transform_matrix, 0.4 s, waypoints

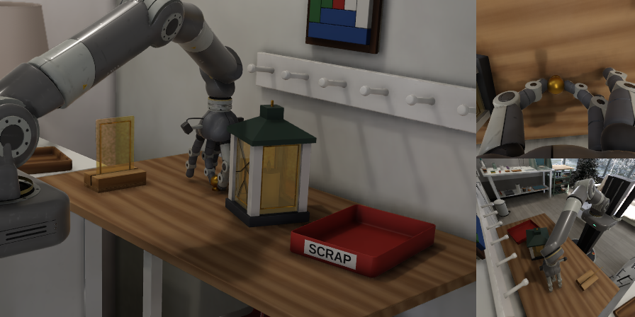R 729 209 29, 0 0 -100, 22 98 0, 27, tips 0 -26 175, 30 95 176, 0 24 177, -30 94 176. Camera -472 -1190 561, 65 72 -25, 75 -66 4
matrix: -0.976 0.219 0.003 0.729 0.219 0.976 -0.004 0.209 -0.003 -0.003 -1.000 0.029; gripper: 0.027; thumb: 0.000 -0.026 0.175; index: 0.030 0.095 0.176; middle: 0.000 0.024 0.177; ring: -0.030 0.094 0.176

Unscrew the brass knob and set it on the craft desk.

matrix: -0.976 0.220 0.001 0.729 0.220 0.976 -0.004 0.209 -0.002 -0.004 -1.000 0.025; gripper: 0.031; thumb: 0.000 -0.029 0.175; middle: 0.000 0.026 0.177; ring: -0.030 0.095 0.176
